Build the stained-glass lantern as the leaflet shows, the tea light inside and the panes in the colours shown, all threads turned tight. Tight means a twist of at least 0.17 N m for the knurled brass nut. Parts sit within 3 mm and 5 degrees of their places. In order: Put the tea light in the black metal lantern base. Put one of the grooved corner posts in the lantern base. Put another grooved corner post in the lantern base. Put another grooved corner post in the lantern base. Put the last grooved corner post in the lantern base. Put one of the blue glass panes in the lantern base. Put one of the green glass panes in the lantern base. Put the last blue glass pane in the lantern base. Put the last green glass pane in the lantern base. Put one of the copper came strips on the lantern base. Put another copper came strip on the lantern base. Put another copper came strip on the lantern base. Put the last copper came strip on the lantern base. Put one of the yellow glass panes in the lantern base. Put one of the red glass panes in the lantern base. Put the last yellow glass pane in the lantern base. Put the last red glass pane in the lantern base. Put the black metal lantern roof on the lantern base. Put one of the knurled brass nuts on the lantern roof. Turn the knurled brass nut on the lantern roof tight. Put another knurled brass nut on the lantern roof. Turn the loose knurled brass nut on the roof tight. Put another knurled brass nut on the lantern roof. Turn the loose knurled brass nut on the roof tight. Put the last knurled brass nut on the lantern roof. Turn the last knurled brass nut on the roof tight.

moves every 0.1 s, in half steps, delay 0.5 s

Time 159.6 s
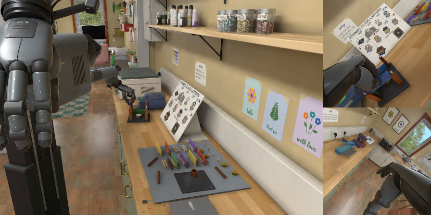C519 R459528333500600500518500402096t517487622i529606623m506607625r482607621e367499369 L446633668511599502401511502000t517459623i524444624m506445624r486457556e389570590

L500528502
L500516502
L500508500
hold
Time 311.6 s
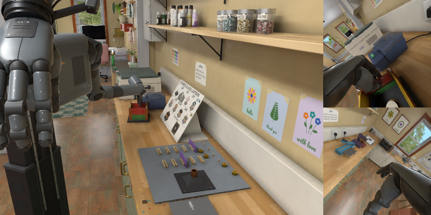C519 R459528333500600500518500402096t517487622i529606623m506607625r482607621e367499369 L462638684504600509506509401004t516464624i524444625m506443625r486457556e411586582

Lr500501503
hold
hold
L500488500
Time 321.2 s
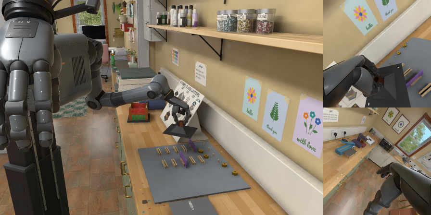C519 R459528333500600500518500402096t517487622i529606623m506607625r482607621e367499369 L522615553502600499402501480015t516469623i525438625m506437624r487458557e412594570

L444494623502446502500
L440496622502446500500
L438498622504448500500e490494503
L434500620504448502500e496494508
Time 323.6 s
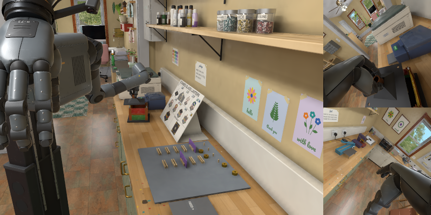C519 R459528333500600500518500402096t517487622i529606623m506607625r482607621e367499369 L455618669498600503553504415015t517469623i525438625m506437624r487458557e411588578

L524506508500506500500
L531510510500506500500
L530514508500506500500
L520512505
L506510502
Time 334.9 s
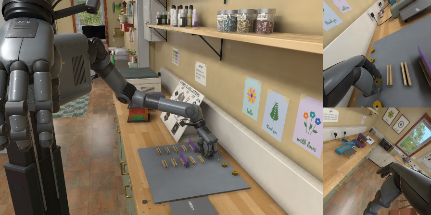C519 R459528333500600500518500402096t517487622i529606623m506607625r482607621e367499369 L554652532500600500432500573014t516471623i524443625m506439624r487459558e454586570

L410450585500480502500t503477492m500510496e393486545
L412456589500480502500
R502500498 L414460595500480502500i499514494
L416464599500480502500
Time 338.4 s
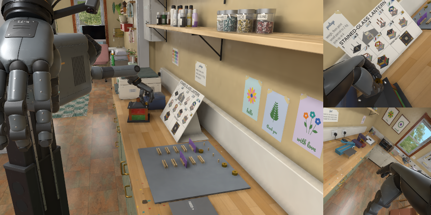C519 R459528333500600500518500402096t517487622i529606623m506607625r482607621e367499369 L476627659500600500400500497014t516472623i524443625m506439624r486457556e394565596

L500514500
L500512500
L500510500
hold
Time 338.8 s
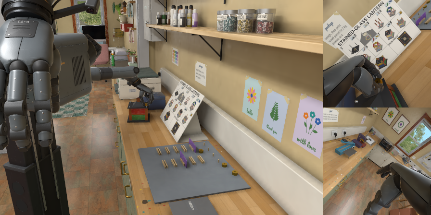C519 R459528333500600500518500402096t517487622i529606623m506607625r482607621e367499369 L475629656501600501400501497014t516472623i524443625m506439624r486457556e392566594

Lt503481494i499511496m500508496
Lt503479494i499512496m500509496
Lt504476492i499513495m500510495
hold
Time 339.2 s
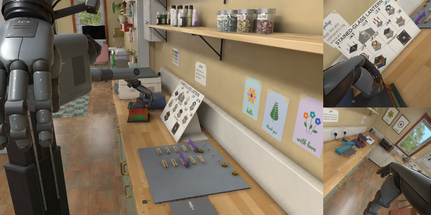C519 R459528333500600500518500402096t517487622i529606623m506607625r482607621e367499369 L476631656501600501400501497014t516472623i524443625m506439624r486457556e392567593

L500504500500510500500
L498504500500522500500
L498506502500542500500
L498504500500556500500
L498504500500542500500
L500504502500524500500
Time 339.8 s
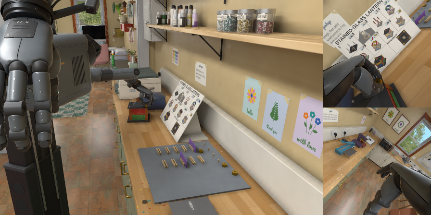C519 R459528333500600500518500402096t517487622i529606623m506607625r482607621e367499369 L476631656501600501400501500014t517472623i524443625m506439623r486457556e393567594

L498502500500536500500
L498504502500554500500t501482495i499510496m500507497
L498504502500548502500t501494499i500504499m500503499
L500502502500532502500t500501500i500499500m500499500
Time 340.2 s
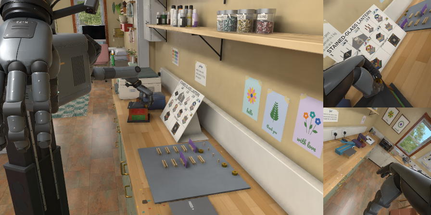C519 R459528333500600500518500402096t517487622i529606623m506607625r482607621e367499369 L475631656502600501404501528014t517472623i524443625m506440623r486457556e400565598

L500500506t500501500i500499500
L499496508498502504500t500501500i500498500m500498500
L499496508t500502500i500499500m500498500
L500498506500496502500t500505500i500496499m500495500r500501502
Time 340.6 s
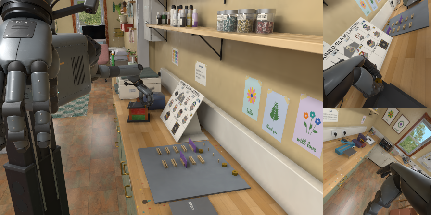C519 R459528333500600500518500402096t517487622i529606623m506607625r482607621e367499369 L475631656502600501418501557015t517472623i524443625m506439623r486457556e409562602

L500500504500488500500t499503500i501491499r500501505
L500500502500476500500t499500500i501491498m500496501r500503506
L498500498500450500500t499498500i501495499m500499501r500502506
L498500498500426500500i500500499r500501505
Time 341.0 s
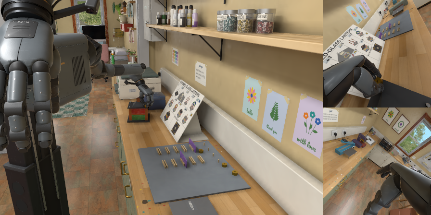C519 R459528333500600500518500402096t517487622i529606623m506607625r482607621e367499369 L475631657500600499422501562019t518474623i525439626m506437624r486457556e414561603

L498500498500416500500i500502500r500500504
L500498498502416500500i500502501
L500500498502418500500
L502502498500420498500
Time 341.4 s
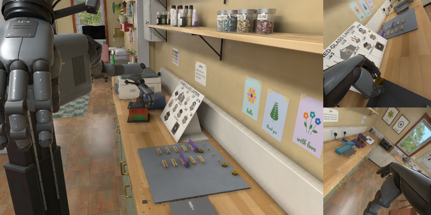C519 R459528333500600500518500402096t517487622i529606623m506607625r482607621e367499369 L475631657500600500414500551029t517476623i526430624m506432624r487460562e407563601

L504502498500418498500
L502500500502418498500
L502500500502414498500e516568443
L502500500502416500500
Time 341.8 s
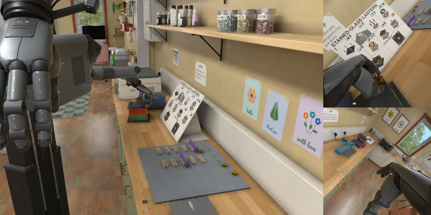C519 R458528333500600500518500402096t517487622i529606623m506607625r482607621e367499369 L474631657499600500400499493027t517475623i525431625m506432625r487460566e391566593

L504500498502436500500
L502500500502462500500
hold
L500502500500496502500
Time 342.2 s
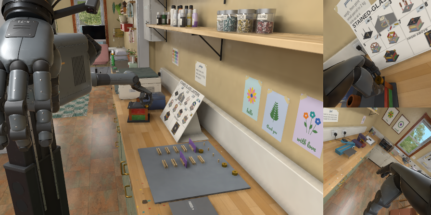C519 R459528333500600500518500402096t517487622i529606623m506607625r482607621e367499369 L474631657500600500422500438026t517475623i525432625m506432625r487460566e388576583

hold
L500500500500500500500
L500500502
L495500516
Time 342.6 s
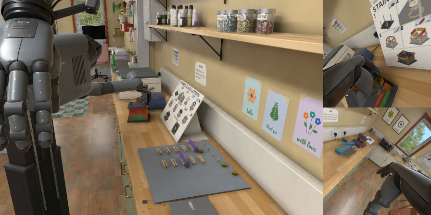C519 R459528333500600500518500402096t517487622i529606623m506607625r482607621e367499369 L475631657501600500452501412026t517475623i525432625m506432625r487460566e394583578

L492498530
L496498536t500499500
L502498532
L512498525t501494500
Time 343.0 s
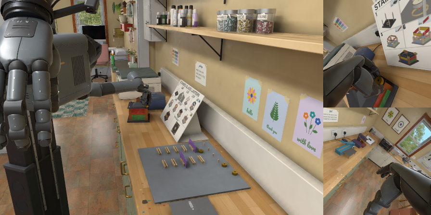C519 R459528333500600500518500402096t517487622i529606623m506607625r482607621e367499369 L475631657500600500453500412026t517475623i525432625m506432625r487460566e394583578

L521498519
L527500510t502495500
L530500498t502497499
L527500486
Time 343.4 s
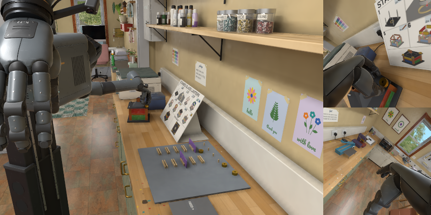C519 R458528333500600500518500402096t517487622i529606623m506607625r482607621e367499369 L474631663500600500453500412030t516479624i525432625m506432625r487460566e396581581

R498500498 L523500477t504500500
L512502473t503503501
L500502472t502503501
R500500500 L485502477t500506501
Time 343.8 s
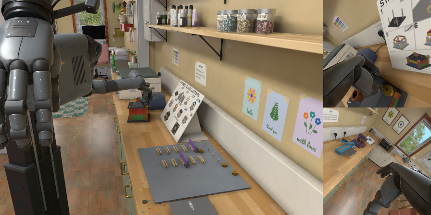C519 R459528333500600500518500402096t517487622i529606623m506607625r482607621e367499369 L478631666500600500453500412023t515472623i525432625m506432625r487460566e400581584

R500500500 L477500483t499508501
L471500490t497507501
L468502500t496506501
L469502512t495505501
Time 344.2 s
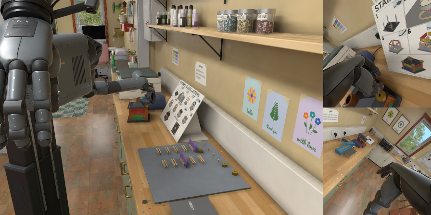C519 R459528333500600500518500402096t517487622i529606623m506607625r482607621e367498369 L482630662500600500452500412020t519469623i525432625m506432625r487460566e400583582

R500498504 L472502524t494502500
L486500531
R500498504 L500500530t496496499
L512500525t500496499
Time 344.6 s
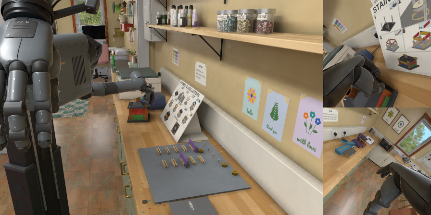C519 R459528333500600500518500402096t517487622i529606623m506607625r482607621e367499369 L478630658501600500452501412026t521474624i525432625m506432625r487460566e396583579

L521498517t501495499
R498502496 L526498508t502497500
L528500498t503497500
L527502488t504499500
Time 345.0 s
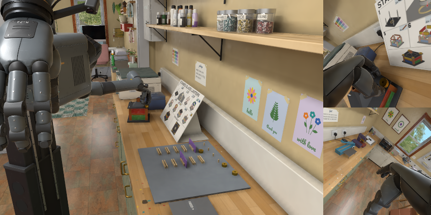C519 R459527333500600500518500402096t517487622i529606623m506607625r482607621e367499368 L474631664500600500453500412030t514479624i525432625m506432625r487460566e396582581

L525500478t506500501
L514500471t505503501
L502502470t504504501
L486502473t502506501
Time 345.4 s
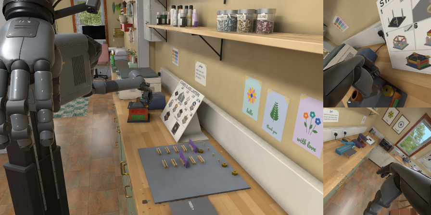C519 R459528333500600500518500402096t517487622i529606623m506607625r482607621e367498369 L477630666500600500453500412026t513475623i525432625m506432625r487460566e400581584

R498500500 L475500482t500505501
L470500492t497503500
L470502502
L473502512t495501500
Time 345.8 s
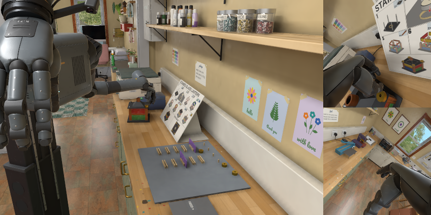C519 R459528333500600500518500402096t517487622i529606623m506607625r482607621e367498369 L482630662500600500452500412021t518469623i525432625m506432625r487460566e401583582

R502498504 L475502522t494499500
L484500531
L498500534t496494499
R500498502 L512500527t499494499
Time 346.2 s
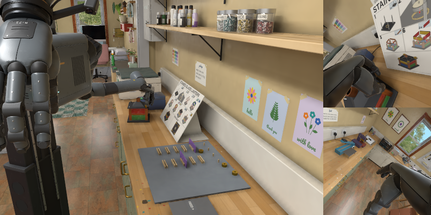C519 R458528333500600500518500402096t517487622i529606623m506607625r482607621e367499369 L478630658501600500452501412027t521476624i525432625m506432625r487460566e396583579

L521500517
R500502496 L526498506t502499500
R498502496 L528498498t503501500
L525500488
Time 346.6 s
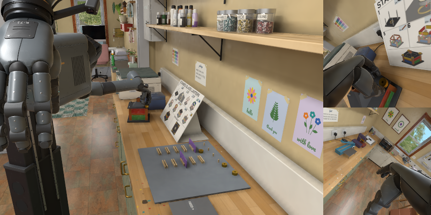C519 R459528333500600500518500402096t517487622i529606623m506607625r482607621e367499368 L474631664500600500453500412029t514477624i525432625m506432625r487460566e396582581

R498500500 L523500479t505502501
L514498471t505505501
L502500468t504506501
L488502471
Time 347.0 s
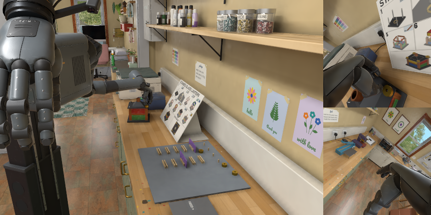C519 R459528333500600500518500402096t517487622i529606623m506607625r482607621e367499369 L477631666500600500453500412024t513473623i525432625m506432625r487460566e400582583

L477504477t501509502e473500486
R500498502 L467502482t499506501
L465502486t498504501
L479502491t497499500
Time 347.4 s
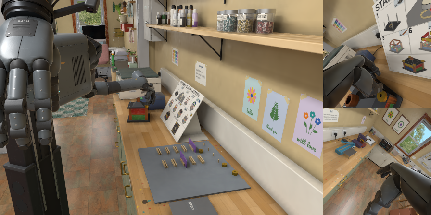C519 R459528334500600500518500402096t517487622i529606623m506607625r482607621e367498369 L482630662500600500452501412021t518469623i525432625m506432625r487460566e401583582

L494502496t498497500
R502502498
hold
L500498504
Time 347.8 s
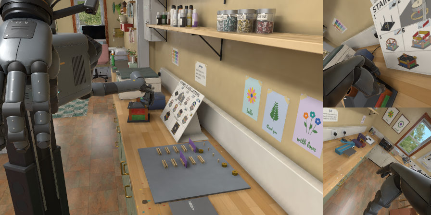C519 R458528333500600500518500402096t517487622i529606623m506607625r482607621e367499369 L477631657500600500453501412029t519478624i525432625m506432625r487460566e395583578

L495498518
L492498534
L494498536
L502498532t499496499
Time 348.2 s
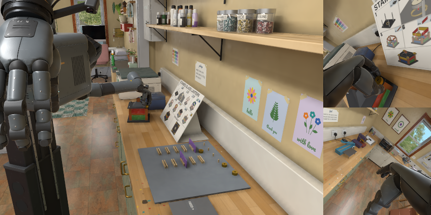C519 R459528333500600500518500402096t517487622i529606623m506607625r482607621e367499369 L475631657500600500453500412027t517475624i525432625m506432625r487460566e394583578

L512498527
L521498521t501493498
L527500510t502494499
R500500500 L530500498t502496499
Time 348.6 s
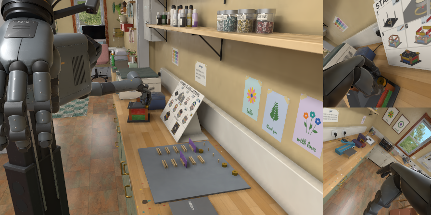C519 R459528333500600500518500402096t517487622i529606623m506607625r482607621e367499369 L474631661500600500453500412030t517479625i525432625m506432625r487460566e395582580

L527500486t503498500
L523500477t504500500
L512500473t503502501
L500500472t501503501
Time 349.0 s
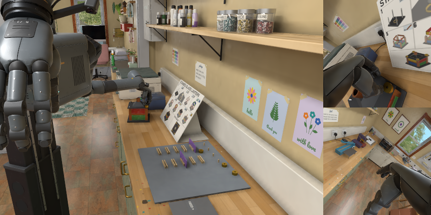C519 R459528333500600500518500402096t517487622i529606623m506607625r482607621e367499369 L476630666500600500453500412025t515474623i525432625m506432625r487460566e399581583

R500500500 L485502477t500505501
L477504483t500508502
L470504492t498509502
L468504500t496510502
